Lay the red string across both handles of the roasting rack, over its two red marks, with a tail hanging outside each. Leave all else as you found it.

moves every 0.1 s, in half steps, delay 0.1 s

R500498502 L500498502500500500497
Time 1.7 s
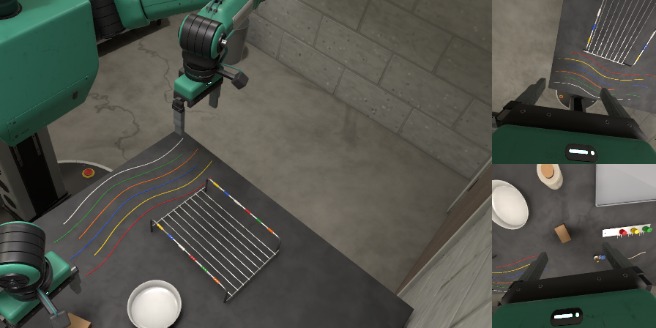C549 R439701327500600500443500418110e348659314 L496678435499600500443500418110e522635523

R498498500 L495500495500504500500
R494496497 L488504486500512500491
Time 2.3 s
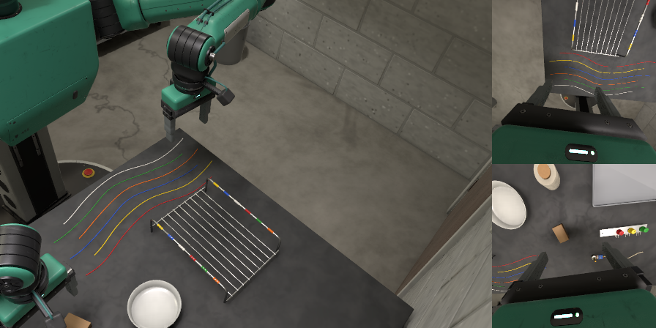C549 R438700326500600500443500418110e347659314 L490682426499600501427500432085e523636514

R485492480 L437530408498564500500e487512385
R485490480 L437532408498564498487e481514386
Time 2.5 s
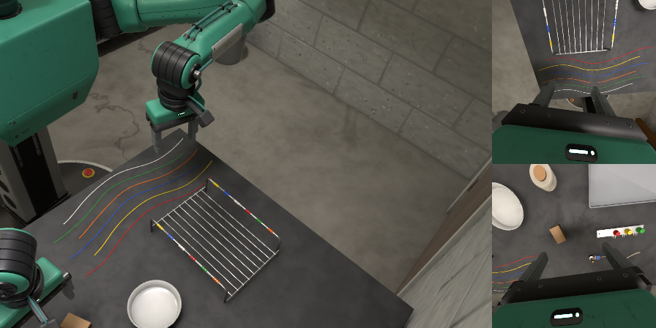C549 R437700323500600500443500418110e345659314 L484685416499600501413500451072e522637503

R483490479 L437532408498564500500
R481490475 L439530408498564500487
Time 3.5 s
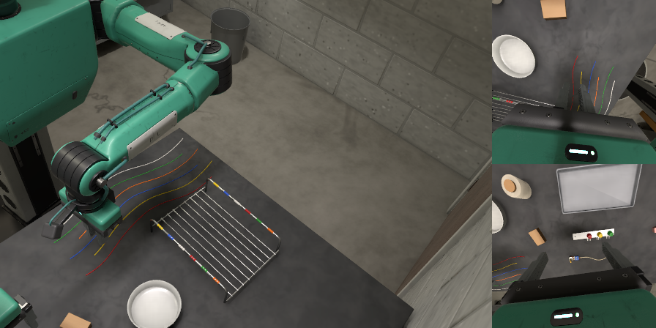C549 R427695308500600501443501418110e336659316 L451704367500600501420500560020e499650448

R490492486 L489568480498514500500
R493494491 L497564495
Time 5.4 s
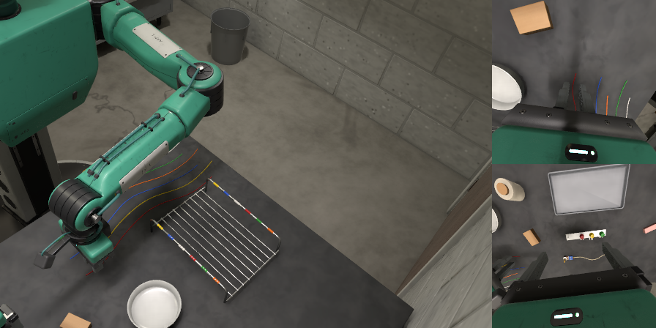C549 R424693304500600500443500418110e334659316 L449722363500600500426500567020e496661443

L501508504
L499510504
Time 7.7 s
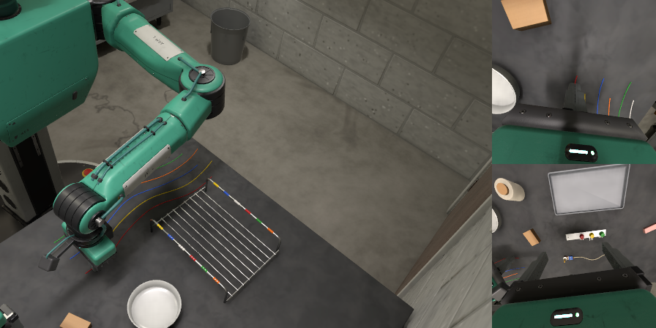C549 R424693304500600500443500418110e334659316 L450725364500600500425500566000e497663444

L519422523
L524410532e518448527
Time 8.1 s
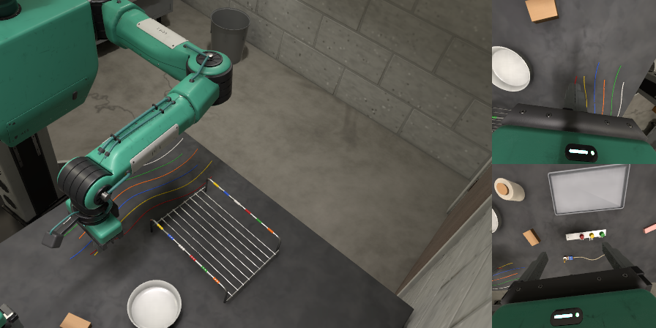C549 R424693304500600500443500418110e334659316 L454709368500600500425500566000e501655449

L537406548
L535414548
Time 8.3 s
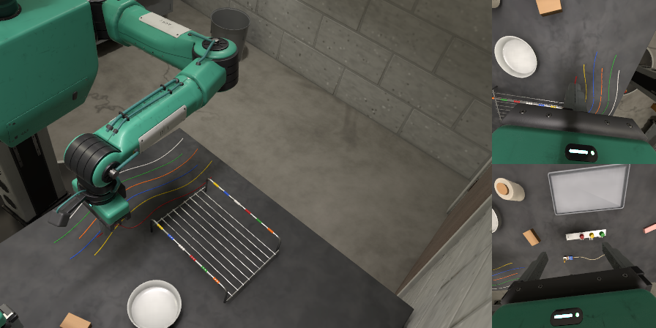C549 R424693304500600500443500418110e334660316 L458699373500600500425500566000e504649454

L530428541
L526444532e510472526
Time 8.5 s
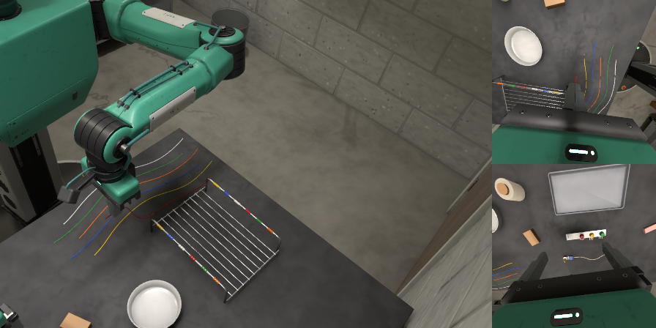C549 R424693304500600500443500418110e334660316 L462689378499600500425500566000e507645459

L517460523e505474519
L510474514e502486510
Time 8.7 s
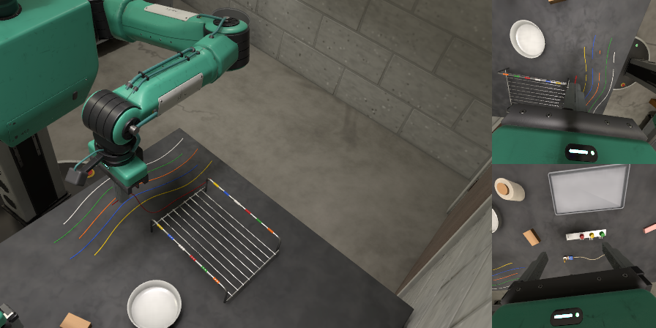C549 R424693304500600500443500418110e334659316 L464683381499600500425500566000e508642462

L505488509
hold
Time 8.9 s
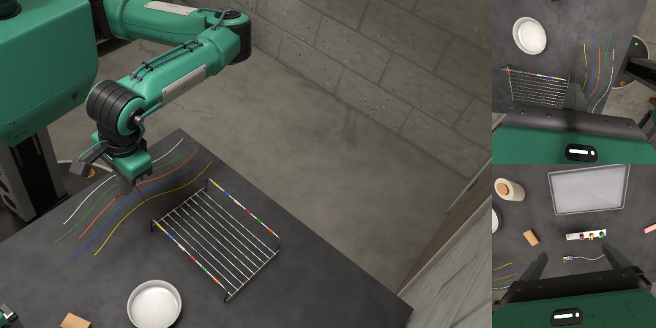C549 R424693304500600500443500418110e334659316 L466680382499600500425500566000e509640464

L500500502500502498500
L498500502
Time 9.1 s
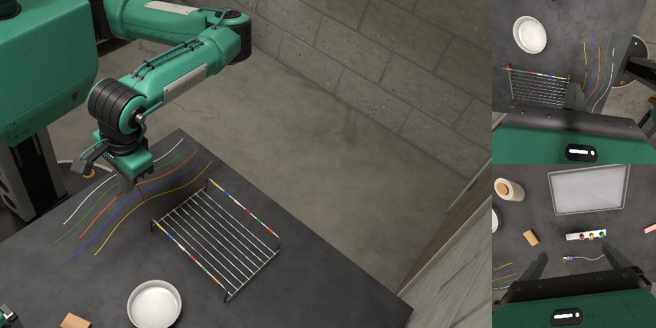C549 R424693304500600500443500418110e334659316 L466680383499600500425499566000e509640464

L498498502500500500500
hold
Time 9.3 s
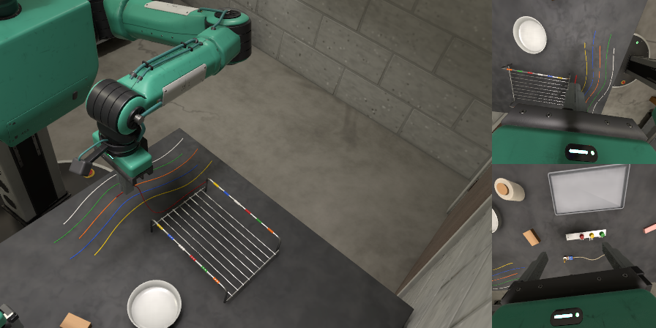C549 R424693304500600500443500418110e334659316 L466680383500600500426500567000e508640464

hold
L503494507
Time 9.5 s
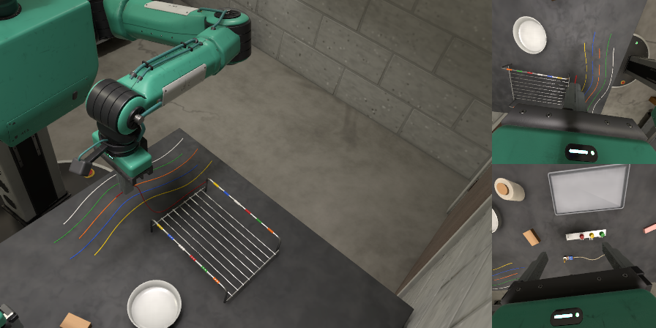C549 R424693304500600500443500418110e334659316 L466680383500600500426500567000e508640464

L506490511
L511482518
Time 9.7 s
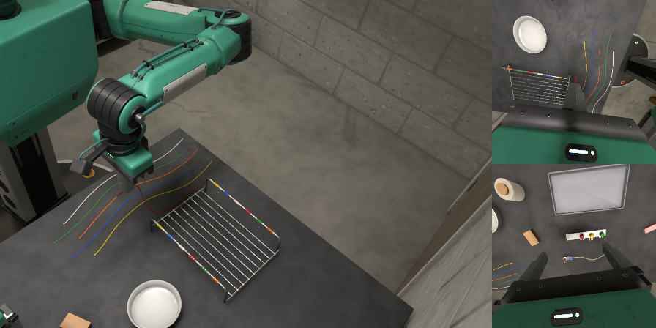C549 R424693304500600500443500418110e334659316 L467679383500600500426500567000e509640464

L517474525
L523466534
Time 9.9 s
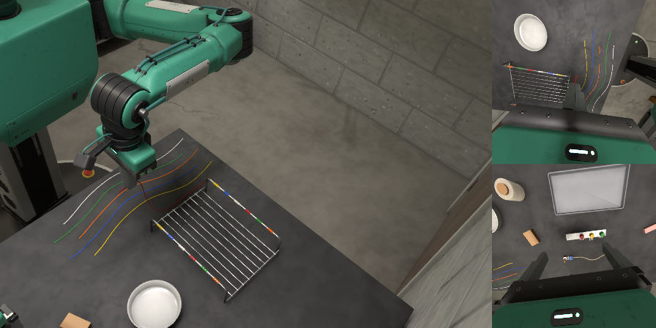C549 R424693304500600500443500418110e334659316 L468677386500600500426500567000e510639467

L529458539e513480536
L534450545e510456552
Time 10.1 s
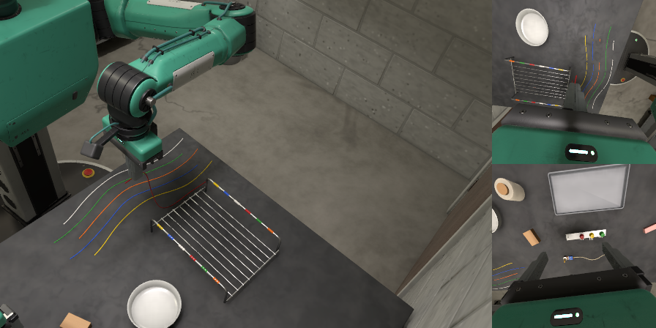C549 R424693304500600500443500418110e334659316 L471674388500600500426500567000e511638469

L539442552e509452560
L546434559e508450568
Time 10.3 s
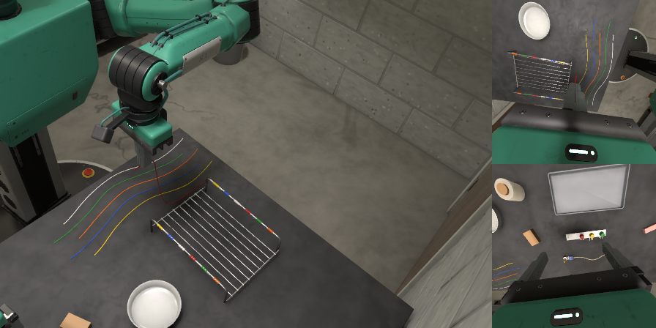C549 R424693304500600500443500418110e334659316 L475668393500600500426500567000e512633474

L551430566e505448574
L554422571e496438582
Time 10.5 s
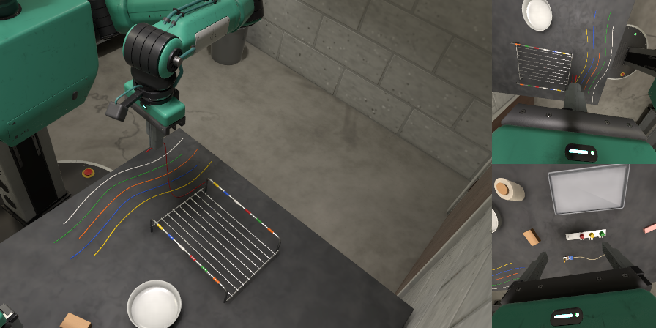C549 R424693304500600500443500418110e334659316 L480661400500600500426500567000e513628482

L558416573e490440581
L556410571e482440578
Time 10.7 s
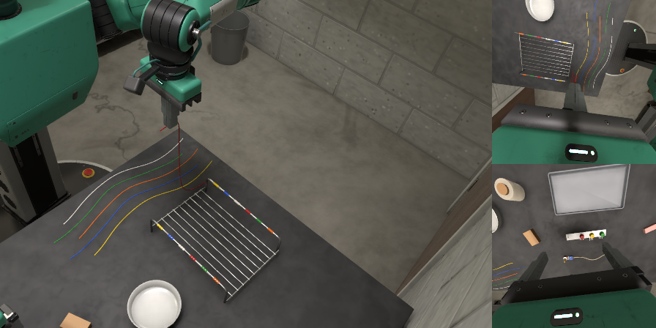C549 R424693304500600500443500418110e334659316 L486652407499600500426500567000e513621491

L554410569e477442571
L557412563e473448561
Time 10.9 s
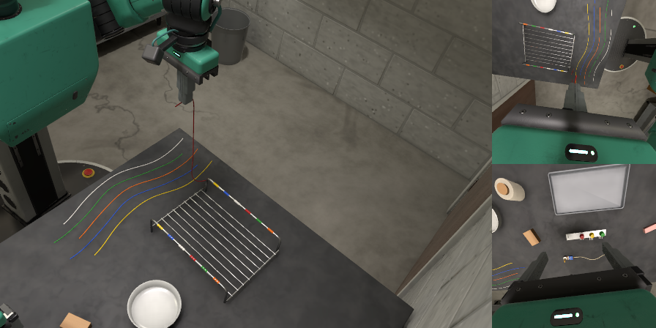C549 R424693304500600500443500418110e334659316 L492643415499600500426500567000e511615500

L562418556e470452550
L568428547e468456536
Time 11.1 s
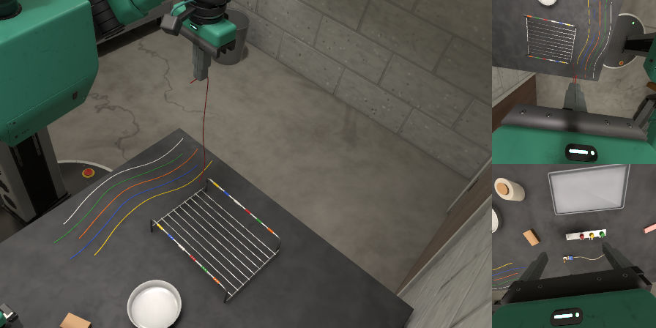C549 R424693304500600500443500418110e334659316 L499633421499600500426500567000e508609508

L573436539e470462522
L578448530e474468508
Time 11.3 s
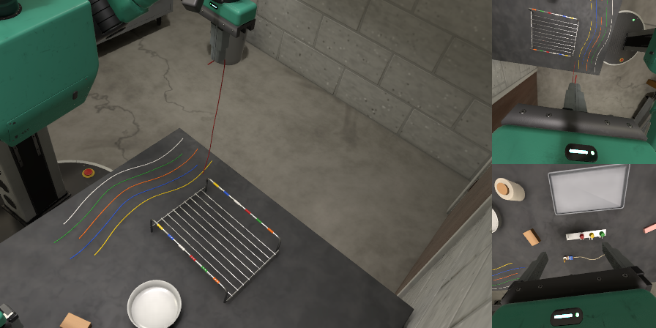C549 R424693304500600500443500418110e334659316 L507626425499600500426499567000e505604512

L580460522e484482496
L583478514e498498484
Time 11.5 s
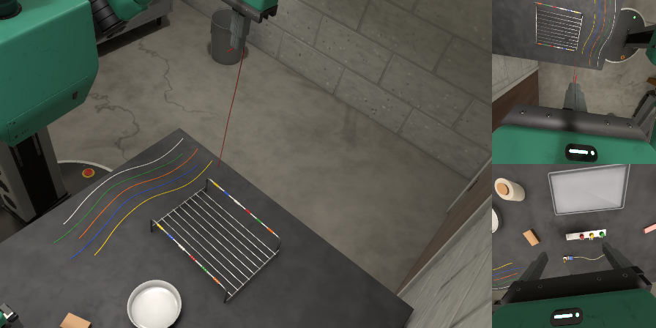C549 R424693304500600500443500418110e334659316 L515620428499600500426499567000e502600514

L586494507e498498475
L583512498e500504470
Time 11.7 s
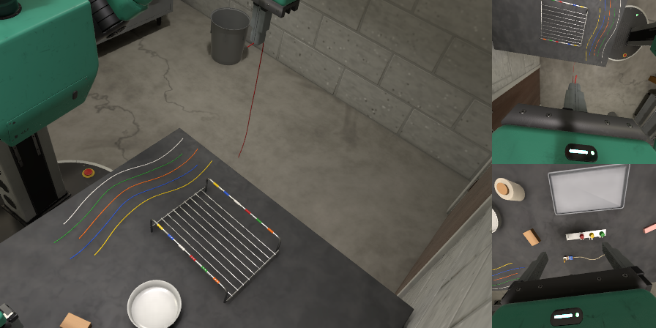C549 R424693304500600500443500418110e334659316 L525619429499600500426499567000e502600513

L576522491e512516463
L567536484e518526460
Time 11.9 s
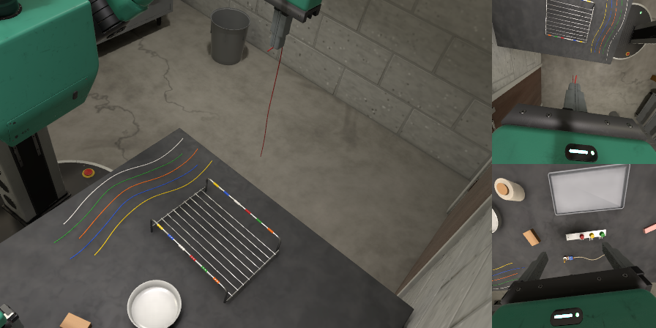C549 R424693304500600500443500418110e334659316 L533620429499600500426499567000e501599510

L558544476e516526460
L541548472
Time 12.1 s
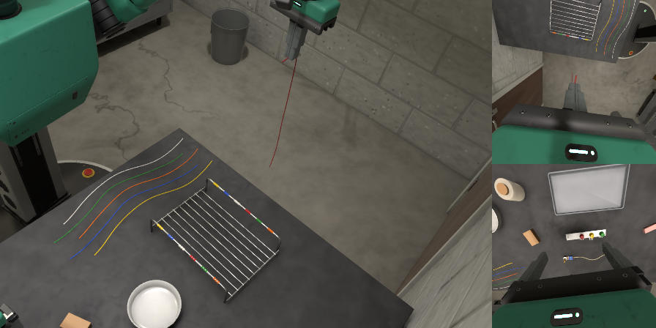C549 R424693304500600500443500418110e334659316 L541625426499600500426499567000e503602506

L525548469
L507550467
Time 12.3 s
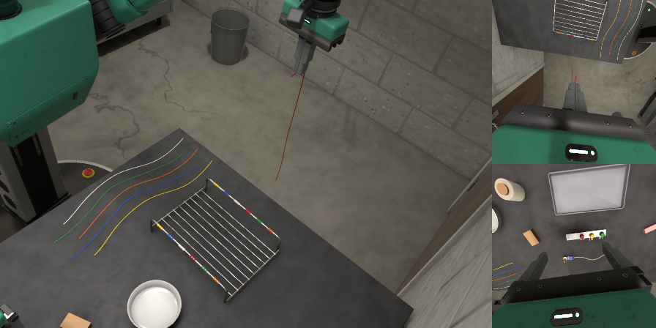C549 R424693304500600500443500418110e334659316 L545630423499600500426499567000e505604502

L493548463
L480544457
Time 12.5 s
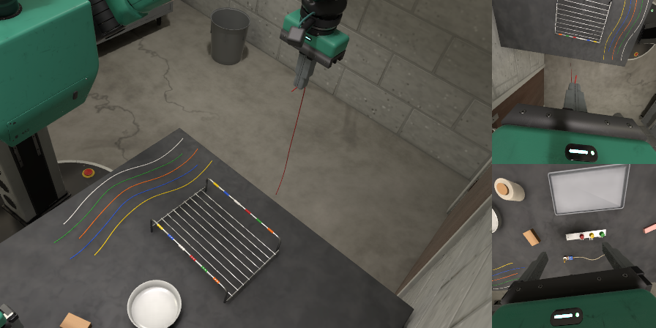C549 R424693304500600500443500418110e333659316 L545635419499600500426499567000e506607500

L469540453e499508467
L459536451e495504467
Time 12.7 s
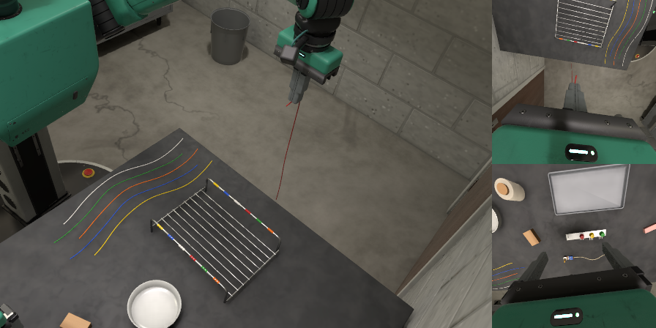C549 R424693304500600500443500418110e333659316 L542641412500600500426500567000e507609496

L451532450e493506465
L453528450e493508463
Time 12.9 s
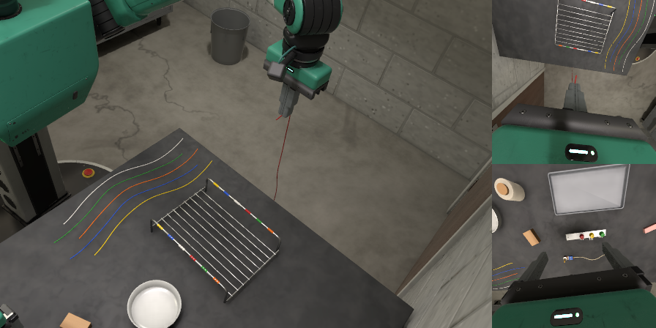C549 R424693304500600500443500418110e333659316 L536645406500600500426500567000e506609492

L456526453e493508463
L460524460e495508465
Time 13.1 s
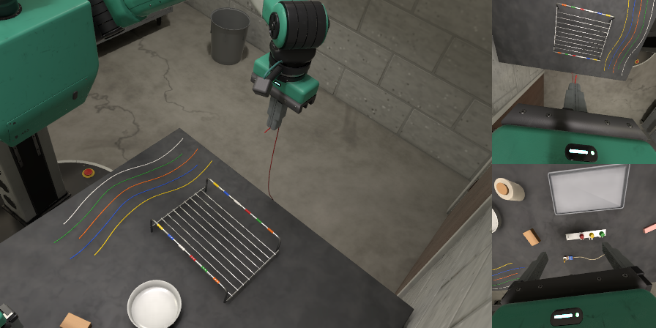C549 R424693304500600500443500418110e333659316 L533647402500600500426500567000e505609490

L463522464e495510467
L468518471e494508471
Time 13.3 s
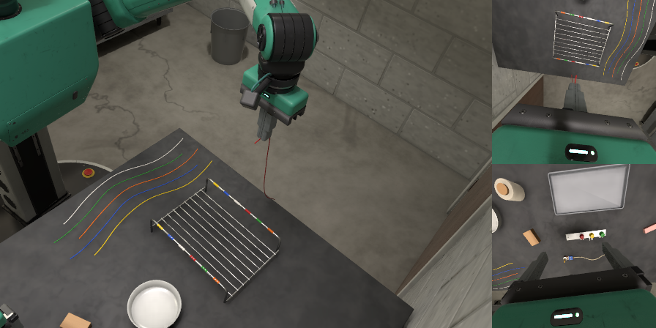C549 R424693304500600500443500418110e334659316 L528650397500600500426500567000e505610487

L474516474e494508473
L479512481e495506477
